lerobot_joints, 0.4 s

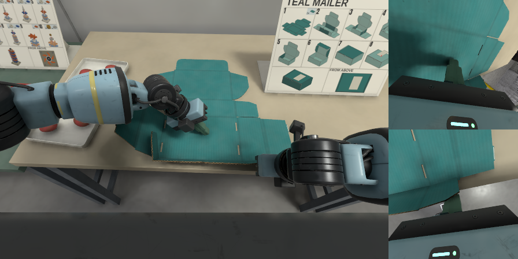R joints 87 54 -88 140 44 -88 89, 368 -198 812, 32 0 -95, -4 -100 -2, 0. L joints 101 22 -98 88 -85 45 -124, 500 -34 795, -2 -58 -81, -4 -81 58, 0. Torso joints 403. Base. Camera 183 1 1294, 54 0 -84, 0 -100 0
{"right_j1.pos": 87.5, "right_j2.pos": 54.1, "right_j3.pos": -88.0, "right_j4.pos": 140.2, "right_j5.pos": 43.8, "right_j6.pos": -87.8, "right_j7.pos": 88.8, "right_grip.pos": 0, "left_j1.pos": 101.3, "left_j2.pos": 22.4, "left_j3.pos": -97.6, "left_j4.pos": 88.1, "left_j5.pos": -84.9, "left_j6.pos": 44.9, "left_j7.pos": -124.4, "left_grip.pos": 0, "t1.pos": 402.5, "forward.pos": 0.0, "left.pos": 0.0, "turn_left.pos": 0.0}

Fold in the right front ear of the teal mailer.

{"right_j1.pos": 90.2, "right_j2.pos": 52.4, "right_j3.pos": -83.5, "right_j4.pos": 130.0, "right_j5.pos": 53.5, "right_j6.pos": -77.8, "right_j7.pos": 79.9, "right_grip.pos": 0, "left_j1.pos": 100.5, "left_j2.pos": 21.5, "left_j3.pos": -98.4, "left_j4.pos": 86.5, "left_j5.pos": -85.3, "left_j6.pos": 44.8, "left_j7.pos": -124.7, "left_grip.pos": 0, "t1.pos": 402.4, "forward.pos": 0.0, "left.pos": 0.1, "turn_left.pos": 0.0}
